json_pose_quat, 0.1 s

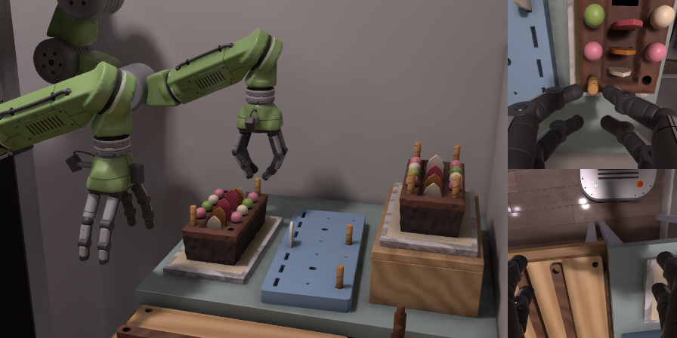R 338 -153 117, 0 0 -100, 0 100 0, 126, tips 18 -74 147, 18 74 147, -18 74 147, -18 -74 147. L 458 218 132, 0 0 -100, -100 -8 0, 19, tips 18 17 147, 18 -17 146, -18 -17 146, -18 17 146. Base. Camera 919 -1035 587, -34 89 -32, 93 36 0
{"right": {"position": [0.338, -0.153, 0.117], "rotation": [0.001, 0.000, -1.000, 0.000], "gripper": 0.126, "thumb": [0.018, -0.074, 0.147], "index": [0.018, 0.074, 0.147], "middle": [-0.018, 0.074, 0.147], "ring": [-0.018, -0.074, 0.147]}, "left": {"position": [0.458, 0.218, 0.132], "rotation": [0.001, 0.735, -0.678, 0.002], "gripper": 0.019, "thumb": [0.018, 0.017, 0.147], "index": [0.018, -0.017, 0.146], "middle": [-0.018, -0.017, 0.146], "ring": [-0.018, 0.017, 0.146]}, "base": [0.000, 0.000, 0.000]}

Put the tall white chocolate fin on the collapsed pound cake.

{"right": {"position": [0.337, -0.153, 0.117]}, "left": {"position": [0.484, 0.188, 0.143], "rotation": [0.021, 0.739, -0.673, 0.019], "gripper": 0.018, "ring": [-0.018, 0.018, 0.147]}}
